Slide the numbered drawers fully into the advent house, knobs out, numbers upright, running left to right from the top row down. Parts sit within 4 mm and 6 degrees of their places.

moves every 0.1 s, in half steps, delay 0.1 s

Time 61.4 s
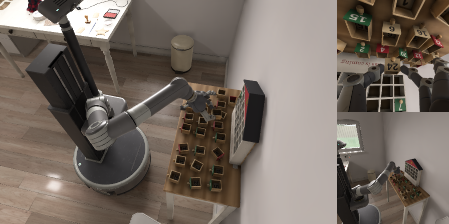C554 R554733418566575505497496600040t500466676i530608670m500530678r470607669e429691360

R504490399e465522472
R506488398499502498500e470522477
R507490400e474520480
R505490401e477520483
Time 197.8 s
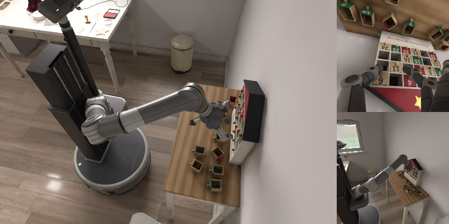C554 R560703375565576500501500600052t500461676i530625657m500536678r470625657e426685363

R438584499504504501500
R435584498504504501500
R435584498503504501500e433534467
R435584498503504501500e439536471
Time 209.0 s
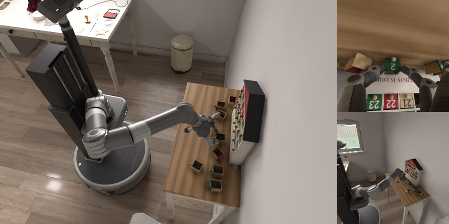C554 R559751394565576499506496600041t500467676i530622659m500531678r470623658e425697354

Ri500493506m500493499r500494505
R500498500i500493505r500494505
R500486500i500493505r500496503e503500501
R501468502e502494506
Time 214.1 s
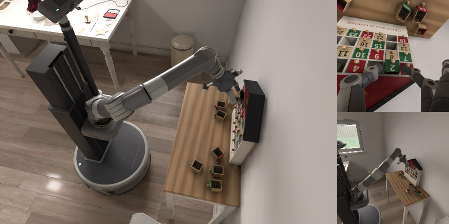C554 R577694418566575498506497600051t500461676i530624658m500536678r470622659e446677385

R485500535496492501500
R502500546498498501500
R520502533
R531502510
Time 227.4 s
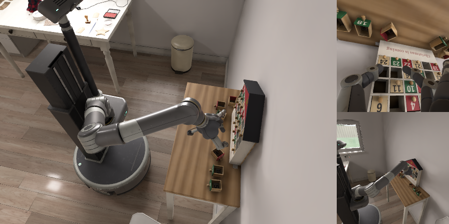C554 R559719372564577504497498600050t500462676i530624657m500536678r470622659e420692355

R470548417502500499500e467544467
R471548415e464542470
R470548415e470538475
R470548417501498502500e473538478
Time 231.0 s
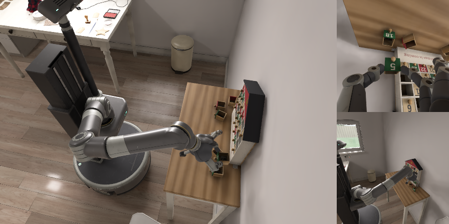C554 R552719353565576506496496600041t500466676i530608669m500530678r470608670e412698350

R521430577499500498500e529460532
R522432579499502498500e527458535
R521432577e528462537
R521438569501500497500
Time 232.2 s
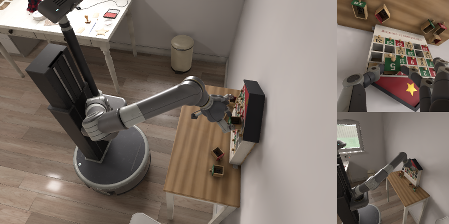C554 R563693381567574505497496600041t500466676i530608669m500530678r470608670e427682365

R513500493m500496499r500502499
R516500490i500502498r500503498
R520502495501508502500i500503498r500503498
R524500502500516500500i500503498
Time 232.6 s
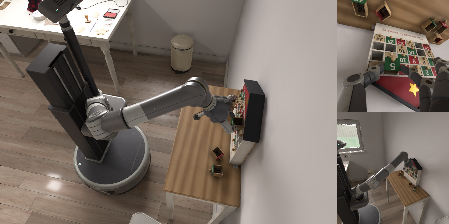C554 R566694379566575505498495600041t500466676i530609668m500530678r470610668e430682367

R524498506499514498500t500502499i500503498r500502498
R519500500500512500500
R516500498500508500500i500502499m500497499r500502499
R513500502
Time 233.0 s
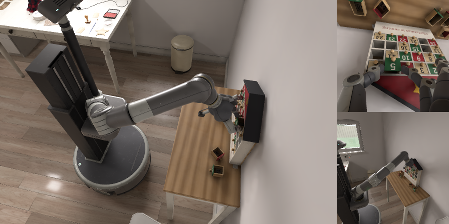C554 R571694380566575499508495600041t500466676i530612666m500530678r470612666e434681371

R506500500
hold
hold
Rt500502500m500497500
Rt500501500m500499500
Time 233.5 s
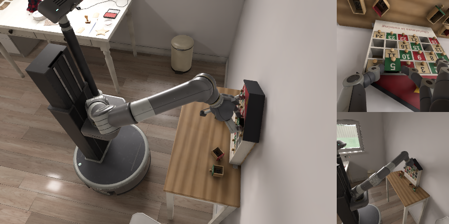C554 R572694380566575498509495599041t500466676i530614666m500531678r470614666e436681372

Rt500499500m500501500
Rt500498500m500502500
Rt500496500m500503500
Rm500503500
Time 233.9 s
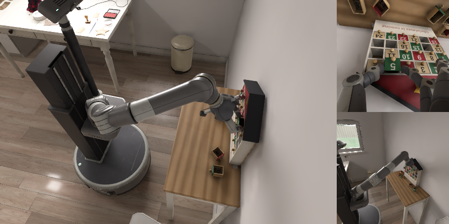C554 R572694380567575498509495599044t500465676i530614666m500532678r470614666e436681372

Ri500504497m500503500r500504497
Ri500507495r500507494
R498500501i500508493r500508493
R485502501498496501500i500507495r500507494e492504490
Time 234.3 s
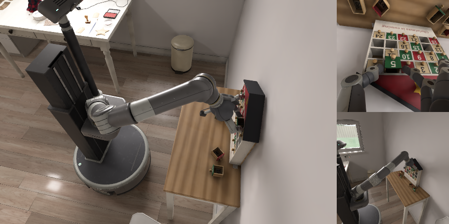C554 R572694380567575498509495599050t500462676i530619662m500535678r470618663e436681372

R474502503495490504500i500504496r500505496
R467502508493486505500i500503497
R467502520493488505500
R483502536496492501500i500501499r500501499
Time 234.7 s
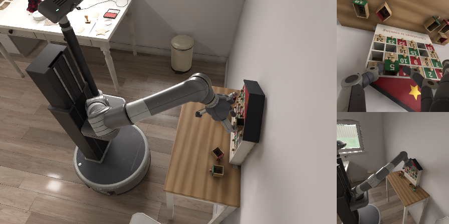C554 R566694381565576500501499600050t500462676i530623658m500536678r470624657e432681370

R504500547
R524500532501500502500i500501500
R534498513
R540504505t500506499
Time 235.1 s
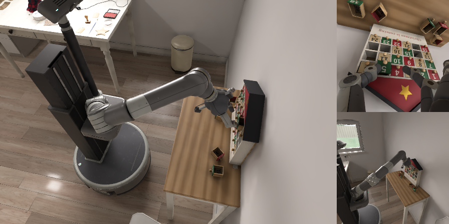C554 R568694387564577500500500600057t500455677i530625656m500536678r470625657e432679372

R536506504t500509499e537516508
R523504505t500511499
Rt500513499
R510504509t500514499
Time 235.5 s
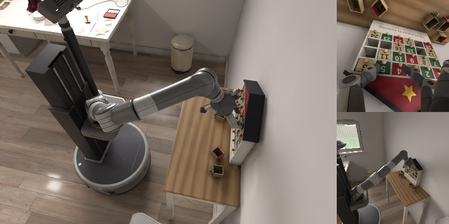C554 R572694386564577499501500600057t500455676i530625657m500536678r470625657e439680374

Rt500515498
R507504512t500515498
R495504515t500516498
R483502517t500517497
R487500517t500518497
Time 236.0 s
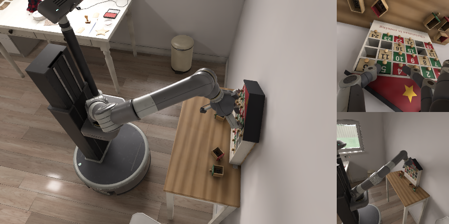C554 R572695386564577498501501600056t500456677i530625657m500536678r470625657e437680374

R501498515t500513498
R517502494t500497501
R523502488t500491502
R515502495t500491501
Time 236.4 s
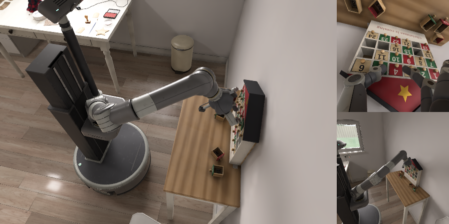C554 R572695388564577501499500600041t500471675i530625657m500536678r470625657e438680374

Rt500492501
Rt500491501
hold
Rt500490502
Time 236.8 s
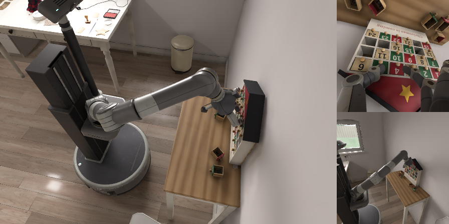C554 R573695388564577501499500600046t500467675i530625657m500536678r470625657e439680374

R490504497
R476506498t500492502
R468518488502500499500t500498500
R470536475504500499500t500503500e462520458
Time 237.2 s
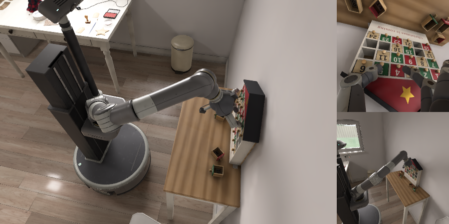C554 R571695387564577501499500600054t500458677i530625657m500536678r470625657e436680373

R472556457506500498500t500504499e459536445
R471570442508502497500e453542440
R469574439508502497500e452546443
R469574439508502497500e453550447
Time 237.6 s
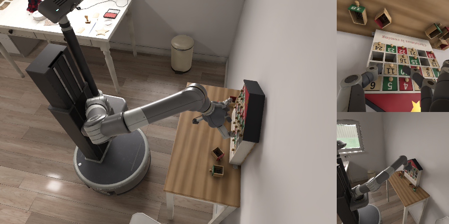C554 R564707379566575503500496600052t500460676i530625657m500536678r470625657e426686362

R469574437508502497500t500501500
R471576436508502497500
R471576438508502497500
R470576439508502497500e459558462
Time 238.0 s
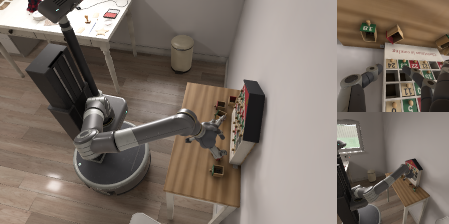C554 R558724365568573506502491600051t500461676i530625657m500536678r470625657e416697351

R470572439508502497500e460560465
R473568442508502497500e463554473
R478550457e472540482
R487532475503502501500
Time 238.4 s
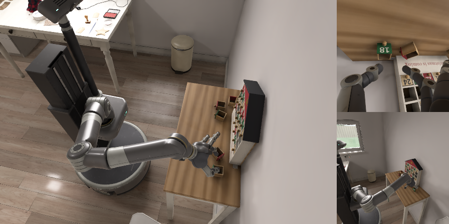C554 R551740351570571509503485599051t500462676i530625657m500536678r470625657e406710343

R494514489
R499504498500500500500
R500500500
hold
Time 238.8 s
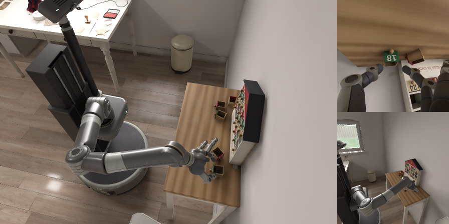C554 R549744348570571509503484599051t500462676i530625657m500536678r470625657e404714342

R499502498
R502514499
R504528501
R505532502
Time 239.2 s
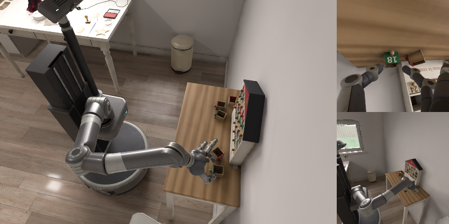C554 R550746347570571509503484599051t500462676i530625657m500536678r470625657e404714342

R501530502t500504500m500495500
R500520500t500505500
R500508500t500505500m500495500
Rt500505500m500495500
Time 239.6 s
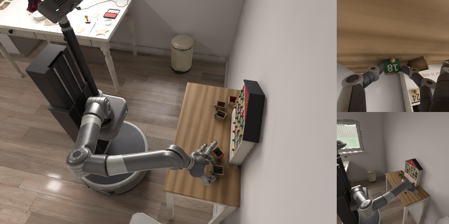C554 R550752347570571509503484599044t500465676i530625657m500532678r470625657e404717341

Rt500501500m500498500
R500500500t500503499i500497502m500494498r500495504
Ri500495505r500493506
Rt500504499i500494505m500493498r500493506
Ri500492506r500492506
